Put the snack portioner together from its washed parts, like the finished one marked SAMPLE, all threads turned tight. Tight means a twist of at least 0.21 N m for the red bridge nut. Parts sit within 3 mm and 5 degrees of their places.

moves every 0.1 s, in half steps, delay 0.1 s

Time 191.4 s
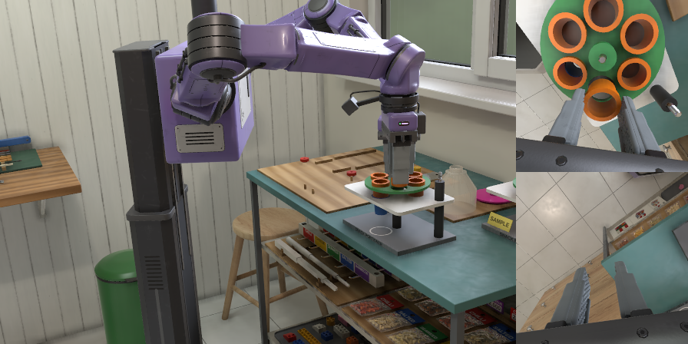C517 R559592529500600500504500600032e482523501 L576613601500600501596500472041e543524670

L499506498513500498500
L496508498516500498500
L498510497513500498500
L498510497509500499500
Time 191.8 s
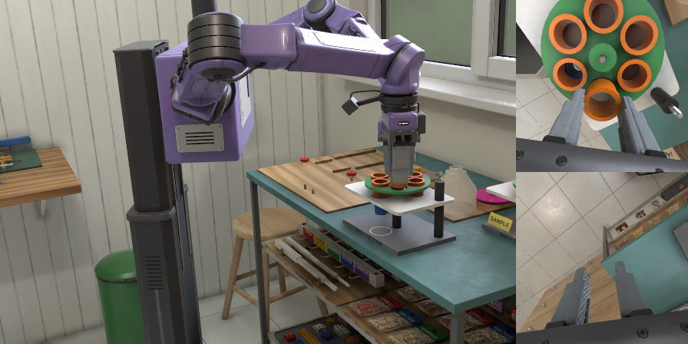C517 R559592529500600500504500600032e482523501 L576614601501600508596501472041e541525665

L499512496
L499514498497500500500
L501514502491500501500
L502512503487500502500
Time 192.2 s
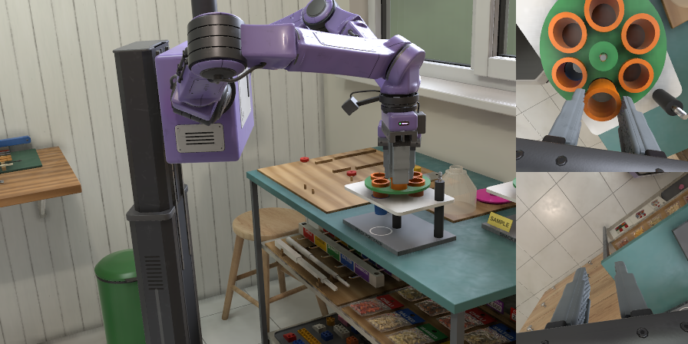C517 R559592529500600500504500600032e482523501 L576616601501600510596501472041e542526664

L504512505484500502500
L504510505486500501500
L501512504
L500512503496500501500
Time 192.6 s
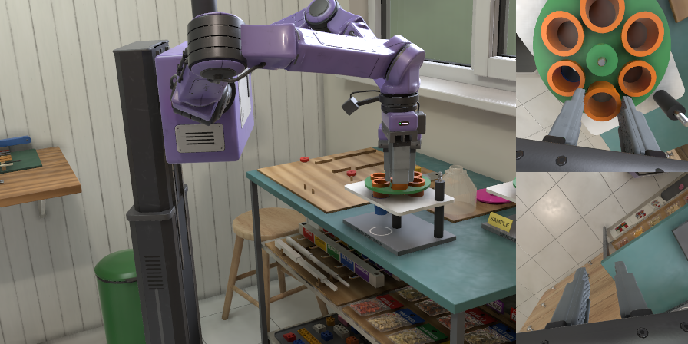C517 R559592529500600500504500600032e482523501 L576618601501600501596500472041e543526669

L500514500498500501511
L500512500
hold
hold
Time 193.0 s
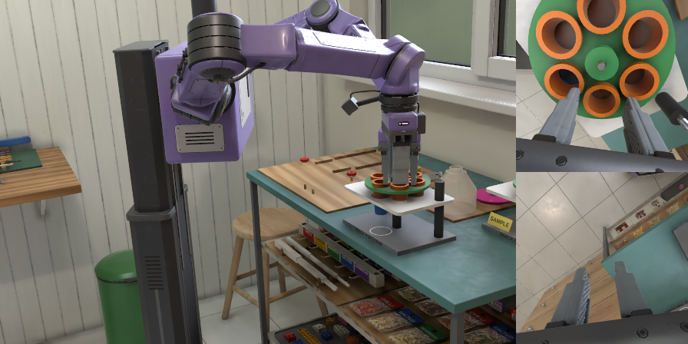C517 R559592529500600500504500600032e481523501 L576620601500600500596500472052e544527669

hold
hold
L503478508500500500486
L508456521
